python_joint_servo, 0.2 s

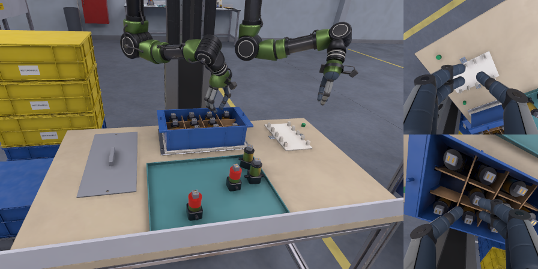R joints -43 -10 112 38 -90 110, 274 55 142, 0 -1 -100, 47 -88 1, 25, tips 0 -21 145, 12 20 146, -12 20 147. L joints 54 -5 115 41 -103 107, 340 460 190, 0 0 -100, 85 -53 0, 17, tips 0 18 146, 12 -17 147, -12 -16 146. Torso joints 844. Base. Camera 1145 -202 561, -83 19 -52, 19 98 5
right.servo_j([-0.759, -0.176, 1.960, 0.660, -1.578, 1.918])
right.gripper.move(0.025)
right.move_thumb(0.000, -0.021, 0.145)
right.move_index(0.012, 0.020, 0.146)
right.move_middle(-0.012, 0.020, 0.147)
left.servo_j([0.941, -0.084, 2.013, 0.715, -1.794, 1.860])
left.gripper.move(0.017)
left.move_thumb(0.000, 0.018, 0.146)
left.move_index(0.012, -0.017, 0.147)
left.move_middle(-0.012, -0.016, 0.146)
torso.move(0.844)
base.move(0.000, 0.000, 0.000)

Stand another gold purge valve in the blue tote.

right.servo_j([-0.683, 0.051, 1.770, 0.643, -1.775, 1.721])
right.move_middle(-0.012, 0.021, 0.146)
